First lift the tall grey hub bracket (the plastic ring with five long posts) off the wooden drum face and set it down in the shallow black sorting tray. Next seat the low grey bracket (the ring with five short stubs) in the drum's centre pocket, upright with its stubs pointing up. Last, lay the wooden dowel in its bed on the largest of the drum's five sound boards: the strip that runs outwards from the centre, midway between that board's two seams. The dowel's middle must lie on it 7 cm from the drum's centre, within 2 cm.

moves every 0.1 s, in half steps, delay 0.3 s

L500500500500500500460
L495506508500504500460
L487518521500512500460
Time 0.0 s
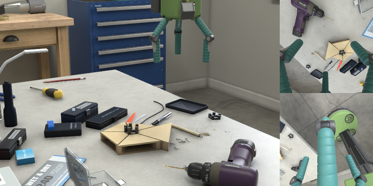C516 R624529584500600500587500550102e689482607 L521545470500600500413500451102e566491523

L475534542500526500500
L464550560500540500500
L453562577500548500500
L447570585500554500500
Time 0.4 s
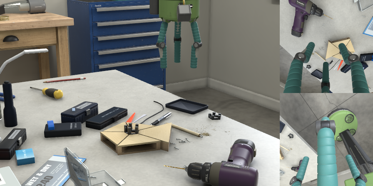C516 R624529584500600500587500550102e689482607 L519548473500600500410500457060e567492525

L447572589500554500500
L447572589500556502500
L447574587500556502500
L449578583500556502500
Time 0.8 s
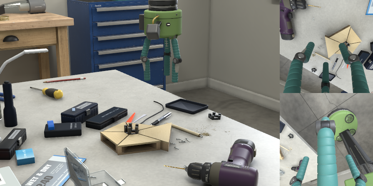C516 R624529584500600500587500550102e689482607 L510560488501600500401501488060e568499528

L453584575502554500500
L460590565502552500500
L471584546502544502500
L482570529502534502500
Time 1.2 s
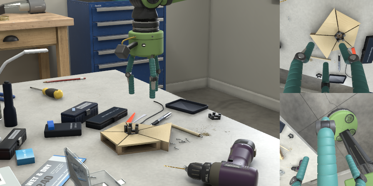C516 R624529584500600500587500550102e690482607 L501576505501600500404501527060e567507527

L491544513500522502500
L496520504
hold
L500500500
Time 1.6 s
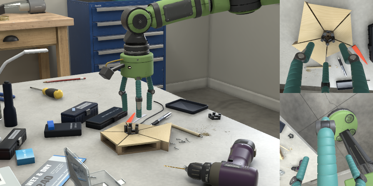C516 R624529584500600500587500550102e690482607 L498588511500600500411500546060e565516521

hold
hold
L500508500
L500520500
L500530500
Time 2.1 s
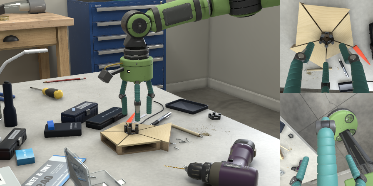C516 R624529584500600500587500550102e689482607 L498588511500600500411500547060e565516521

L500532498
L498530500
L500526500
L500518500
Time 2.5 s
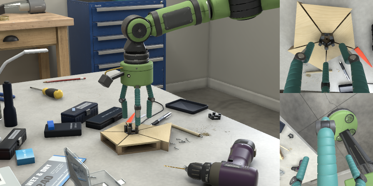C516 R624529584500600500587500550102e689482607 L498593511500600500412500547060e565519520

hold
hold
hold
L500500500500500500481
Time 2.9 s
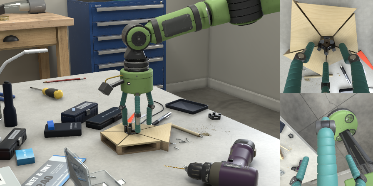C516 R624529584500600500587500550102e689482607 L497596511500600500411500547060e565521518

hold
hold
hold
R504500502 L500498500
R519500511 L500486500
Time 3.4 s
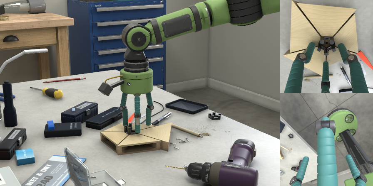C516 R624529584500600500587500550102e689482607 L497596511500600500411500547043e565521518

R535500522 L502472504500502500500
R556500535 L515456521500510500500
R569500542 L529450544500518500500
R577500545 L544458569500528500500
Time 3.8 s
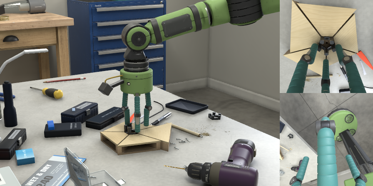C516 R626529585500600500587500550102e692482609 L497595511500600500411500547043e565520519

R577500545 L553472583500536500500
R575500545 L560488590500542500500
R573500544 L560496592500542500500
R564500538 L562498594500542500500
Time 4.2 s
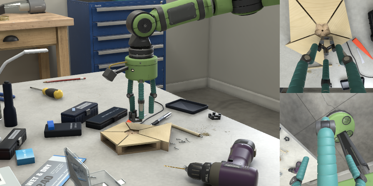C516 R638529592500600500587500550102e706484615 L503587519500600500418500557043e571514534

R552500529 L562500594500542498500
R529500516 L562500594500542498500
R510500507 L560502592500542498500
L560502592500542500500
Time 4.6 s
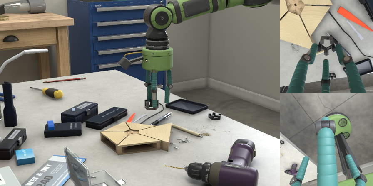C516 R652529600500600500587500550102e719486618 L516586538500600500439499579043e583511548

L560502590500542500500
R500500500 L560504592500542500500
L560508590500540498500
L555522585500540498500
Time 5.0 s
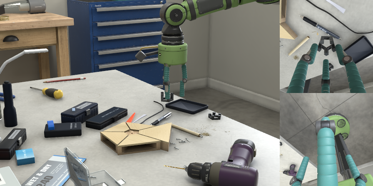C516 R654529601500600500587500550102e720486618 L526586553500600500459500591043e595510557

L549534573500536500500
L535540554500530500500
L520536535500522500500
L509524515
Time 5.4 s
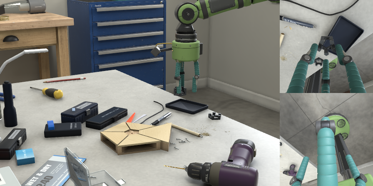C516 R654529601500600500587500550102e720486618 L537589569500600500484500599043e604512562

hold
hold
hold
L500510500
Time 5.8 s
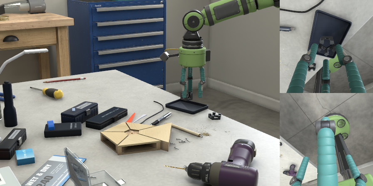C516 R654529601500600500587500550102e720486618 L541594574500600500496500600043e605515562

L500522500
L500528500
L500526498
L500518500
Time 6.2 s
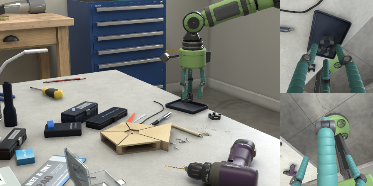C516 R654529601500600500587500550102e720486618 L541596574500600500496500600043e605516562

L500514500
L500508500
hold
hold
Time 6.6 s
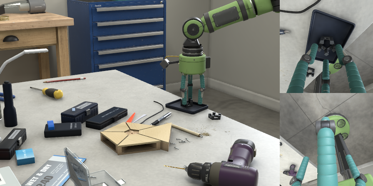C516 R654529601500600500587500550102e720486618 L541600574500600500496500600043e604518561

hold
L500500500500500500516
hold
hold
hold
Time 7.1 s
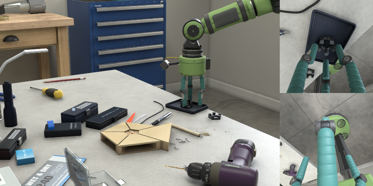C516 R654529601500600500587500550102e720486618 L541600574500600500496500600043e604518561

hold
hold
L500490500
L500474500
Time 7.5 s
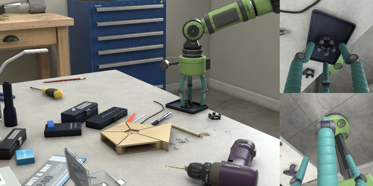C516 R654529601500600500587500550102e720486618 L541600574500600500496500600059e604518561

L511460485500508500500
L529458458500518500500
L548468433500530500500
L559482418500538500500
L563496414500542500500
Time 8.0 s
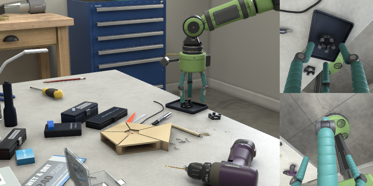C516 R654529601500600500587500550102e720486618 L542596573500600500498500600059e608514563

L561506416500542500500e537480512
L552516427498536500500e518470507
L539518443498528500500e500466502
Re502492498 L526516464498518498500e494478500
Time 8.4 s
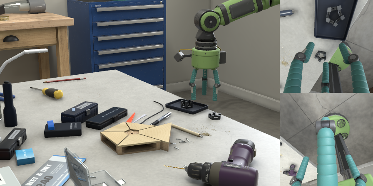C516 R654529601500600500587500550102e720486618 L552593558500600501522499598059e617510566

hold
L504504496
hold
hold
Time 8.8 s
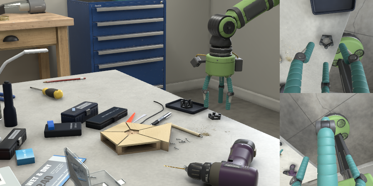C516 R654529601500600500587500550102e720485618 L558595549500600500537500593059e618506566

hold
L500512500
L500522500
L500530500
